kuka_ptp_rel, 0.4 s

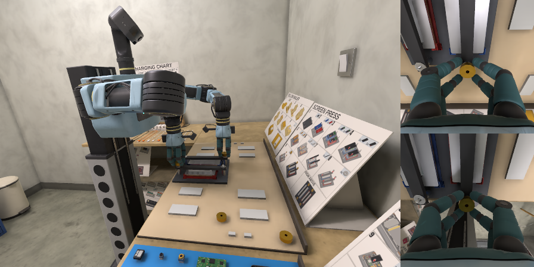R joints 94 25 -110 139 78 -76 -157, 238 -51 76, 0 0 -100, 3 -100 0, 9, tips 20 -13 130, 19 12 130, -19 12 129, -19 -14 130. L joints 77 26 -89 102 -102 88 165, 428 46 76, 0 0 -100, 2 100 0, 16, tips 18 16 131, 19 -16 131, -19 -17 131, -19 17 131. Torso joints 662. Base. Camera 494 -720 410, -21 93 -29, 98 19 -9

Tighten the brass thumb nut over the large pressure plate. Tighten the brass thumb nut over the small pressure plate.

R: PTP_REL {A1 0.02, A2 -0.21, A3 0.10, A4 -0.22, A5 0.27, A6 -0.09, A7 -0.46}
R: GRIP(11.0)
R: SET_thumb({thumb_x -0.5, thumb_y -1.4, thumb_z 0.5})
R: SET_index({index_x 0.0, index_y 0.9, index_z 0.1})
R: SET_middle({middle_x 0.0, middle_y 2.3, middle_z 0.3})
R: SET_ring({ring_x 0.0, ring_y -2.2, ring_z -0.6})
L: PTP_REL {A1 -0.03, A2 -0.06, A3 -0.05, A4 0.03, A5 -0.05, A6 -0.03, A7 0.12}
L: GRIP(16.6)
